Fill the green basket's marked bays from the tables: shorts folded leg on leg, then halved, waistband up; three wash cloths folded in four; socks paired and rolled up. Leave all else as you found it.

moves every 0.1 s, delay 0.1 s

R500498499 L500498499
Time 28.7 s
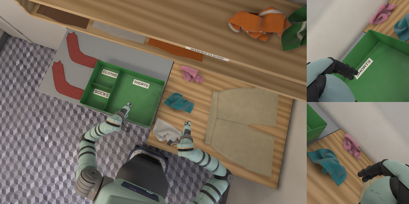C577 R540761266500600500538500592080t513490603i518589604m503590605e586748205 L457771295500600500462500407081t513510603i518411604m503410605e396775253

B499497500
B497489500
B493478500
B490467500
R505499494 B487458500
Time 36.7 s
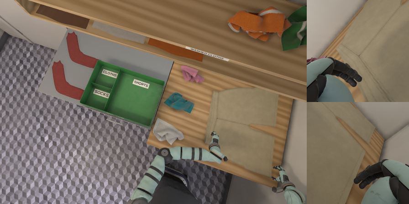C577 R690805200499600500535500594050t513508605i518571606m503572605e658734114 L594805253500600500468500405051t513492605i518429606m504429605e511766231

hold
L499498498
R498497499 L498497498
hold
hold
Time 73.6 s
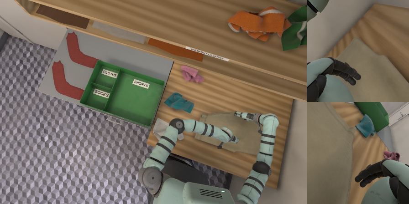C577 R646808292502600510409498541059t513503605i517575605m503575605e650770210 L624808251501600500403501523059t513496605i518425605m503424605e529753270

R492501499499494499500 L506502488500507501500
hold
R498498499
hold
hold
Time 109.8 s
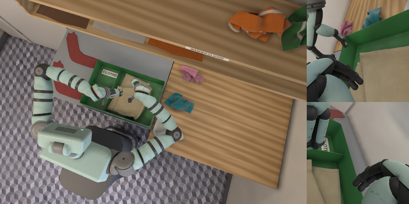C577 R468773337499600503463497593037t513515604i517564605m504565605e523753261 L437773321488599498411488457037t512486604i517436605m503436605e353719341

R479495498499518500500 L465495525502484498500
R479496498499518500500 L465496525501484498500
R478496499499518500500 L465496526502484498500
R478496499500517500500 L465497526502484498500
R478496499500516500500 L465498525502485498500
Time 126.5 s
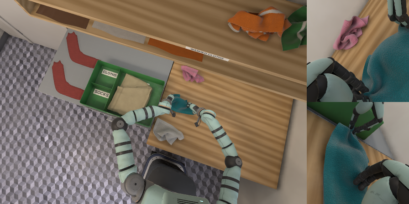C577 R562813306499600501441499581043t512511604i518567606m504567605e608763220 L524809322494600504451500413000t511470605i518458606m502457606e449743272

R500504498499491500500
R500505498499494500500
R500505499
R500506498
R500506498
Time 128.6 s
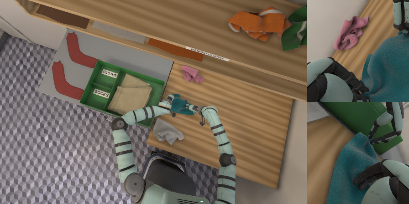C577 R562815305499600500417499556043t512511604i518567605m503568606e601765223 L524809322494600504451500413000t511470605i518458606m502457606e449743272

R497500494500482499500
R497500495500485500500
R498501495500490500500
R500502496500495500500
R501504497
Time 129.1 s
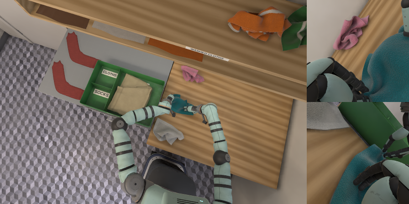C577 R560816303500600500405500532043t512511604i517567605m503567606e591762226 L524809322494600504451500413000t511470605i518458606m502457606e449743272

R500506497
R500506496
R500505496
hold
hold
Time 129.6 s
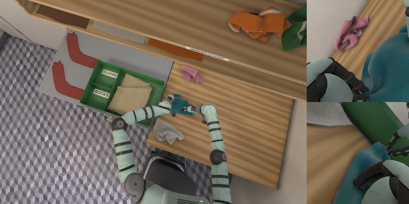C577 R560820303499600500405499532043t512511604i517567605m503567605e586761227 L524809322494600504451500413000t511470605i518458606m502457606e449743272

Ri501501500m501501500
hold
Rt500505500i500496500m500496500
Ri500495500
Ri500495500m500495500
Rt500504500i500495500m500495500
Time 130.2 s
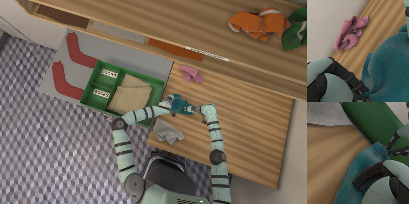C577 R560820303499600500405499532037t512514604i518564605m503564605e586761227 L524809322494600504451500413000t511470605i518458606m502457606e449743272

Rt500504500i500495500m500495500
Ri500495500m500495500
Rt500504500i500494500m500495500
Rt500504500i500494500m500495500
Rt500504500i500494500m500495500
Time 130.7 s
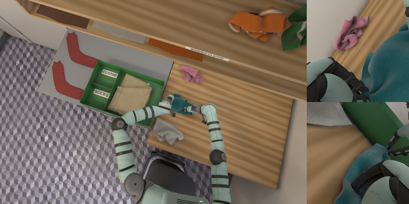C577 R560820303499600500405499532028t512517604i518559606m504558605e586761227 L524809322494600504451500413000t511470605i518458606m502457606e449743272

Rt500504500i500494500m500495500
Rt500505500i500494500m500495500
Ri500493499m500495500
Rt500505500i500493499m500495500
Rt501505500i500493500m500495500
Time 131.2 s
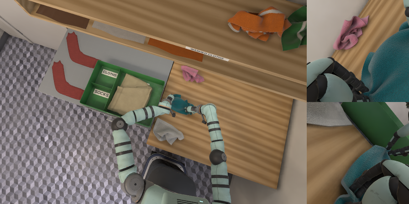C577 R560819303499600500405499532015t512522605i518550606m504551605e586761227 L524809322494600504451500413000t511470605i518458606m502457606e449743272

Rt501506500m500495500
Rt501506500i500493499m500495500
Rt500507500m500494500
Ri500498499m500494499
Rt501503499m500493499
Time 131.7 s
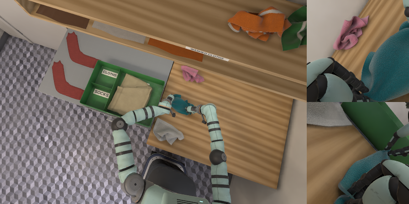C577 R560819303499600500405499532007t512525606i518544606m504545606e586760228 L524809322494600504451500413000t511470605i518458606m502457606e449743272

Rt501514496i499492497m500495498
Rt503525491i498484494m501492496
Rt504535484i497478489m501489493
Rt505535483
Ri497479489
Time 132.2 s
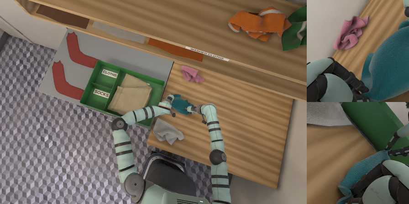C577 R560819303500600500405500532002t512527605i518542605m504543606e586760228 L524809322494600504451500413000t511470605i518458606m502457606e449743272

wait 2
Rt505535483m500488493
R501500496
R501497496m500487493
R501493495 L501497499
R502490495 L501495498
R502488496 L501494497
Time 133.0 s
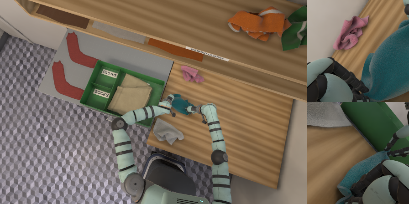C577 R560818303500600500405500532002t512528605i518541605m504544606e588762227 L524809322494600504451500413000t511470605i518458606m502457606e449743272

R502486496 L501493497
R502485495 L501492497
R502485495 L501491497
R503484495 L501490497
R503483495 L502489497
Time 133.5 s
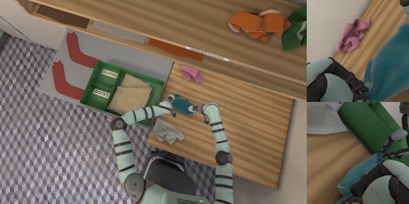C577 R561811302500600500405500532002t512528605i518541605m504544606e594761226 L525805321494600504451500413000t511470605i518458606m502457606e449741272

R503482495e507491500 L502488496
R503480496e508490500 L502488496
R504478495e508492500 L503486496499501500500e502492501
R505477494500502500500e511493498 L504483495499503499500e501490500
R506473493500504500500 L505478493499504499500
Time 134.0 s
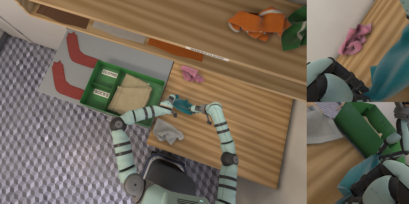C577 R563801301500600500405500532002t512528605i518541605m504544606e601758225 L526799320494600503450500413000t511470605i518458606m502457606e449738272

R508469491500504500500 L506473491499503499500
R509467490500504500500 L508469490499503499500
R510465490500504501500 L510467489499504499500
R512465489500504501500 L511467488499504499500
R513466488500504500500 L512467488499504498500
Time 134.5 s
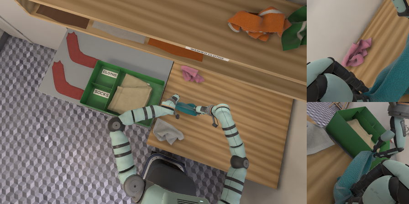C577 R568783297500600501408499540002t512528605i518541605m504544606e612752222 L530783315497600502444500417000t511470605i518458606m502457606e448730271

R514468488500504500500 L513467488499504498500
R515471488499504500500 L514471488499503499500
R516475489499504500500 L515476488499503499500
R516481489500504500500 L516480488499503499500
R517485489500503500500 L517484488500503499500
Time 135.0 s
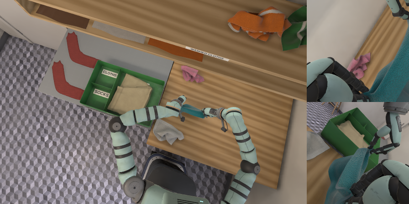C577 R576768291500600500412500547002t512528605i518541605m504544606e621745217 L538768309499600500439500421000t511470605i518458606m502457606e451723271

R519486489500503500500 L518486488500502500500
R520486488500503500500 L519486488500502500500
R522487487500503500500 L521487488
R523488487499503500500 L522488487500502500500
R524489487499503500500 L523489486
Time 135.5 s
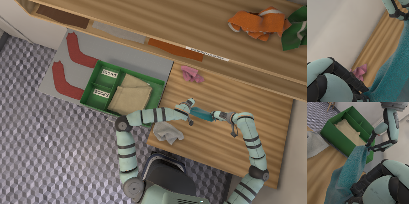C577 R587761285500600501415499553002t512528605i518541605m504544606e630741210 L549761302500600500436500423000t511470605i518458606m502457606e459719271

R524490487500503500500 L524490487500501500500
R525491487500503500500 L524491487500502499500
R526492487500503500500 L525492486
R526493487500503500500 L525492486500501500500
R526494486500503500500 L525493487501502500500e525493496
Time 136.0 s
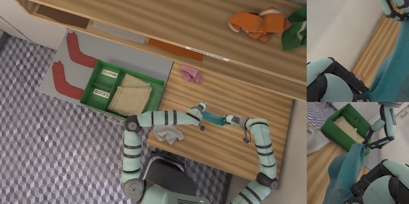C577 R601757278499600501418499558002t511528605i518541605m504544606e638739202 L563757295500600500434500425000t511470605i518458606m502457606e471717271

R526495487499503499500 L525495487e526496496
R525495487499502499500 L525496487500501500500
R524497488500502500500 L524497488
R520498490500502500500 L520497490500501499500
R510499494 L509499494
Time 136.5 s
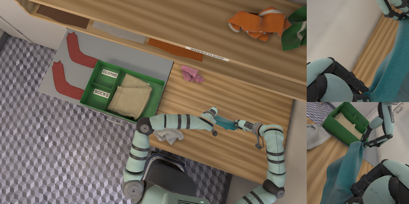C577 R615755272499600500421499561002t511528605i518541605m504544606e643738193 L576755289499600500432499427000t511470605i518458606m502457606e486714269

L500499498
L497498500
hold
R499498499
hold
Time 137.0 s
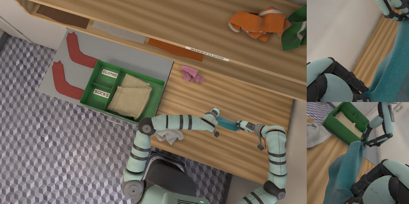C577 R617756271500600500421500562002t511528605i518541605m504544606e644738191 L579755288500600500432500427000t511470605i518458606m502457606e488714268

hold
hold
hold
hold
hold
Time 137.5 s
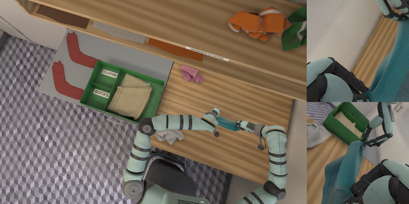C577 R618756271500600500421500562002t511528605i518541605m504544606e644738191 L579755288500600500432500427000t511470605i518458606m502457606e488714268

hold
hold
hold
hold
hold
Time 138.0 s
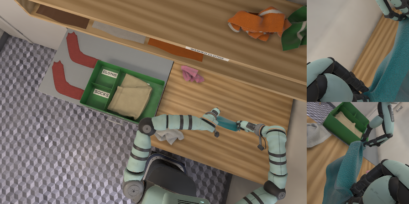C577 R618756271500600500421500562002t511528605i518541605m504544606e644738191 L579755288500600500432500427000t511470605i518458606m502457606e488714268

hold
hold
hold
hold
hold
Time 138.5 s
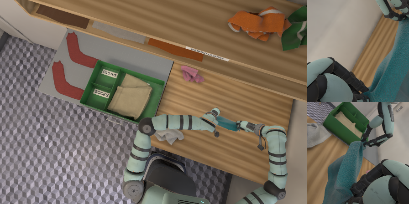C577 R618756271500600500421500562002t511528605i518541605m504544606e644738191 L579755288500600500432500427000t511470605i518458606m502457606e488714268

hold
hold
hold
hold
hold
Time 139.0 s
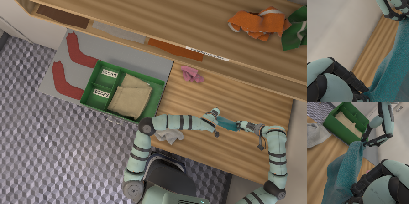C577 R618756271500600500421500562002t511528605i518541605m504544606e644738191 L579755288500600500432500427000t511470605i518458606m502457606e488714268

hold
hold
hold
hold
hold
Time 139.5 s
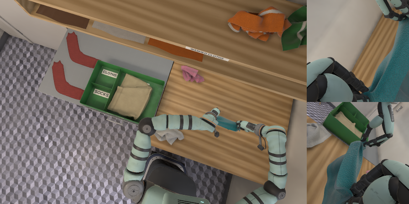C577 R618756271500600500421500562002t511528605i518541605m504544606e644738191 L579755288500600500432500427000t511470605i518458606m502457606e488714268

hold
R503505509500498500500 L503505511500499500500
R507511519500495500500 L508512522500498500500
R507514521500493500500 L508516524500497500500
R506515517501493499500 L507515521501497500500
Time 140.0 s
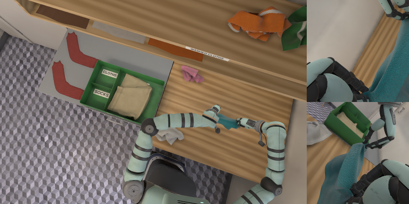C577 R620759276499600500418499557002t511528605i518541605m504544606e642739195 L582759294500600500433499426000t511470605i518458606m502457606e491717268

R504513511501493499500 L505514515501496500500
R502512506500493499500 L503513508501496499500
R499512501500496499500 L500513501
R497513497501498499500 L497514497500499500500
R496513492 L495513493
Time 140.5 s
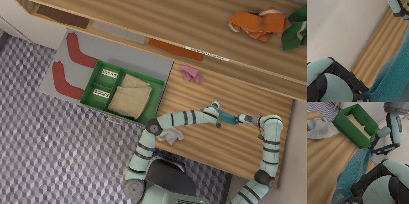C577 R622768281500600500412500548002t512528605i518541605m504544606e637742203 L584768300500600500437500422000t511470605i518458606m502457606e496723268

R494513488500500500500 L494512489
R493511486 L493511486
R493508485 L492509485
R492507484 L492507484
R491506483 L491506483
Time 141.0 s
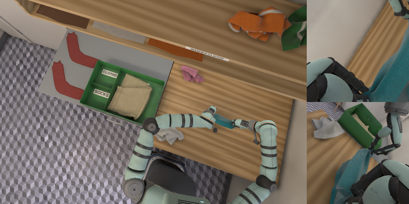C577 R619775274500600500412500548002t512528605i518541605m504544606e641748196 L581775294500600500438500422000t511470605i518458606m502457606e492725270

R491506481e509503485 L491506482e494497502
R491505480 L490505481
R491506480 L490505479
R491506480 L490506479
R490508480 L490508481
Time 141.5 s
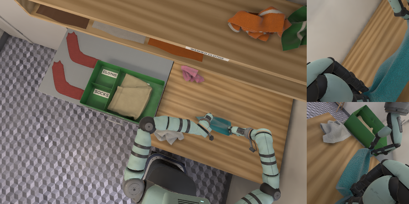C577 R615779264500600501412500548002t512528605i518541605m504544606e646750186 L577779283500600500438500422000t511470605i518458606m502457606e488723270

R490510480 L491511481
R491513481 L491514480
R491515481 L490515480
R491517481 L490516481
R491518481 L491518481
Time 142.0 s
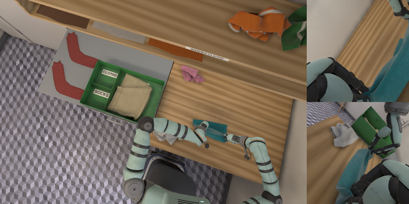C577 R610787253500600501412500548002t512528605i518541605m504544606e649754176 L572787273500600500438500422000t511470605i518458606m502457606e486725271

R492518481 L491519482
R492518482 L491518482
R491517483 L492516482
R492515483 L492515483
R492514484 L492514485
